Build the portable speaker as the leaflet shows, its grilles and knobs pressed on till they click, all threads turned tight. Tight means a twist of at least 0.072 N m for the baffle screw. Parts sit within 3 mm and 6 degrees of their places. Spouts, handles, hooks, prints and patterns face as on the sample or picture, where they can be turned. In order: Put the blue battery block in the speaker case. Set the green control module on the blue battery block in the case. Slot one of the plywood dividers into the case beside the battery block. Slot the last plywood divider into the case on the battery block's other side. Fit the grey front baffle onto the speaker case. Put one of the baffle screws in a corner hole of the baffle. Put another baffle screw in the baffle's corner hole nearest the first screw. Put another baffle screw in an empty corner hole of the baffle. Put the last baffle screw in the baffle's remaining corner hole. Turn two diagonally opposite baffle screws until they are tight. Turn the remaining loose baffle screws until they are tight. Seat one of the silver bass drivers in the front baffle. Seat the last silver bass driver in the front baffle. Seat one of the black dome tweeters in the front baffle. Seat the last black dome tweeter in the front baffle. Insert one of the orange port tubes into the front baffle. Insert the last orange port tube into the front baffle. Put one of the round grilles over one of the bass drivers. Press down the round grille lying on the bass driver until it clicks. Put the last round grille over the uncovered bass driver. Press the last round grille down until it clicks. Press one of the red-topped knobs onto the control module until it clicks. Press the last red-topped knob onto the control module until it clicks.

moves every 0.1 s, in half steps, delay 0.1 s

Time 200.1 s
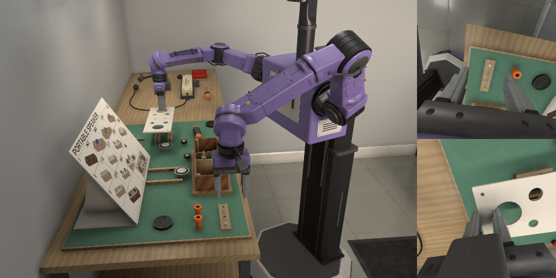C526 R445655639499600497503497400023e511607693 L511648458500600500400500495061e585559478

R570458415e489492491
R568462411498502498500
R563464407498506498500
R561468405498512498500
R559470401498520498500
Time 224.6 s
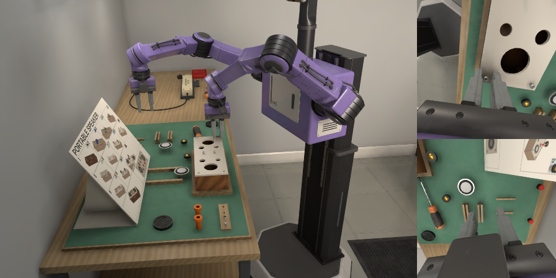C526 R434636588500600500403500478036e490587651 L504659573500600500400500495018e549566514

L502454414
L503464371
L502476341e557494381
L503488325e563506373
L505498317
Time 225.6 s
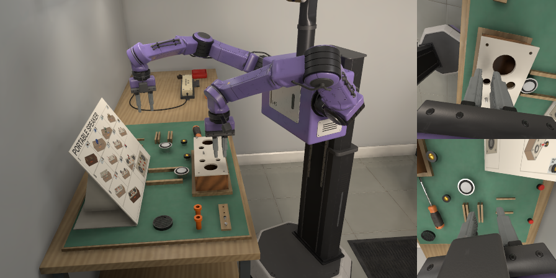C526 R434636588500600500403500478036e490587651 L505654512500600501400500495018e572569475

L503538317e561554425
L503546321e553558434
L503556329
L503564349
L503570375
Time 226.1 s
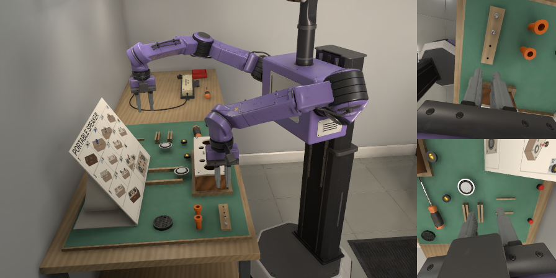C526 R434636588500600500403500478036e490587651 L506662482500600501400500495018e582580462

L502566416
L502556448
L500536476
hold
hold
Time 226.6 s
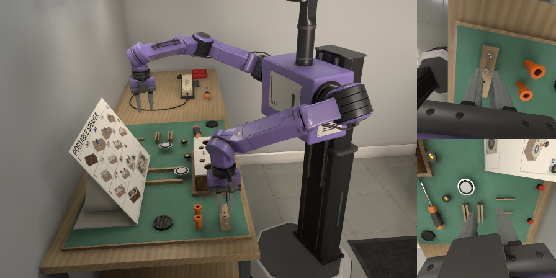C526 R434636588500600500403500478036e490587651 L506672471500600500400500495018e583585459

hold
hold
L500514500
L500526500
L500534500
L500532500
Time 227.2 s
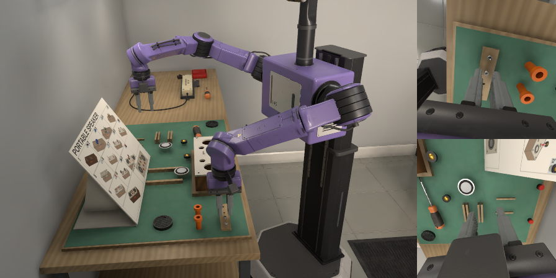C526 R434636588500600500403500478036e490587651 L506675471500600500400500495018e582586459

L500522500
L500514500500500500488
hold
hold
hold
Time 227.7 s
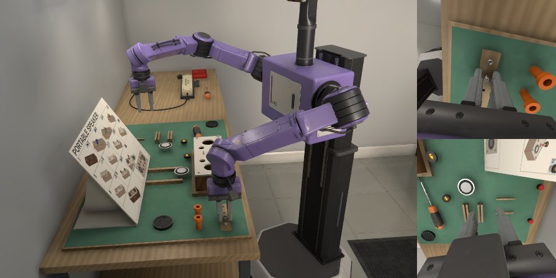C526 R434636588500600500403500478036e490587651 L506679471500600500400500495018e581587459

hold
L500498500
hold
hold
L500496500500500500497
L500480502500500500504e510498497
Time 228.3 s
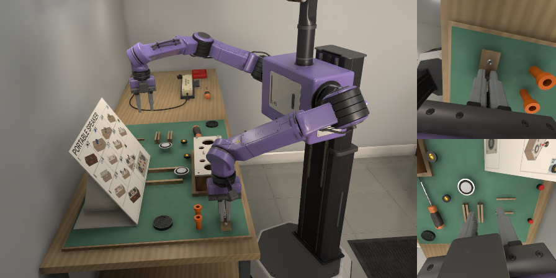C526 R434636588500600500403500478036e490587651 L506678471500600500400500495008e581587459

L501460508
L502434530
L502418558
L505412594
L505418620
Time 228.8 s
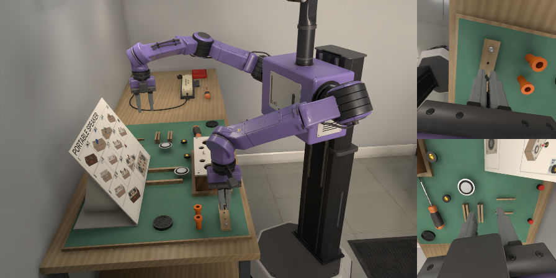C526 R434636588500600500403500478036e490587651 L506667478500600500400500495008e583582461

L506430636e481446540
L506444640e473450542
L506462630e469460540
L506480614
L504498586
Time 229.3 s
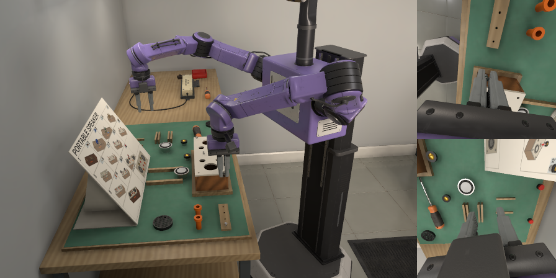C526 R434636588500600500403500478036e490587651 L507656503500600499400500495008e578572469

L504510560
L502514532
L501510514
hold
hold
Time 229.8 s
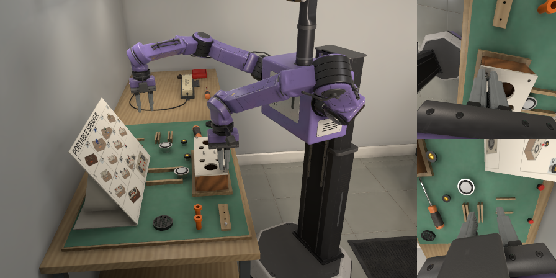C526 R434636588500600500403500478036e490587651 L507658511500600500400500495008e574571472

hold
L500500500500500502500
L500500498498500506500
L500502498499500508500
L500504498499500510500
L500508500
L500512500
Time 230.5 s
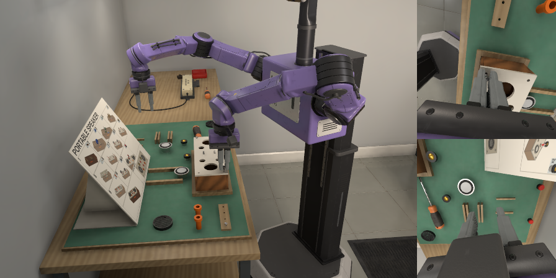C526 R434636588500600500403500478036e490587651 L507658510496600499400496495008e576571471

L500514500
L500516500
L500514500
hold
L500500500
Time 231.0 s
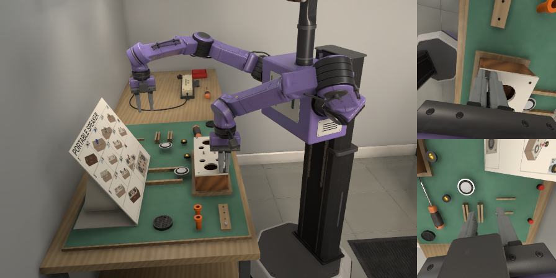C526 R434636588500600500403500478036e490587651 L507661510495600499400495495008e575571471

hold
hold
hold
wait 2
L500500500500500500510
hold
